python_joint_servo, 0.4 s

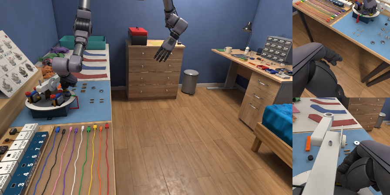R joints 19 8 48 3 -108 -142, 319 -402 106, -19 -43 -88, -83 55 -9, 0, tips 15 46 123, 21 52 126, 5 44 121, -12 43 56, -28 41 50. L joints -35 26 138 51 -86 0, 180 211 269, -53 -26 -81, -77 55 32, 96, tips 15 12 123, 26 -105 124, 5 -106 125, -16 -106 122, -40 -102 103. Torso joints 772. Base. Camera 1364 -141 568, -86 20 -46, 20 98 5
right.servo_j([0.339, 0.139, 0.836, 0.058, -1.886, -2.475])
right.gripper.move(0.000)
right.move_thumb(0.015, 0.046, 0.123)
right.move_index(0.021, 0.052, 0.126)
right.move_middle(0.005, 0.044, 0.121)
right.move_ring(-0.012, 0.043, 0.056)
right.move_little(-0.028, 0.041, 0.050)
left.servo_j([-0.603, 0.449, 2.404, 0.895, -1.500, 0.001])
left.gripper.move(0.096)
left.move_thumb(0.015, 0.012, 0.123)
left.move_index(0.026, -0.105, 0.124)
left.move_middle(0.005, -0.106, 0.125)
left.move_ring(-0.016, -0.106, 0.122)
left.move_little(-0.040, -0.102, 0.103)
torso.move(0.772)
base.move(0.000, 0.000, 0.000)

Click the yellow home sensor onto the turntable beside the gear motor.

right.servo_j([0.319, 0.131, 0.910, 0.057, -1.939, -2.465])
right.gripper.move(0.003)
right.move_thumb(0.014, 0.034, 0.123)
right.move_index(0.022, 0.061, 0.127)
right.move_middle(0.005, 0.060, 0.126)
right.move_ring(-0.012, 0.041, 0.061)
right.move_little(-0.028, 0.040, 0.054)
left.servo_j([-0.602, 0.448, 2.403, 0.895, -1.500, 0.000])
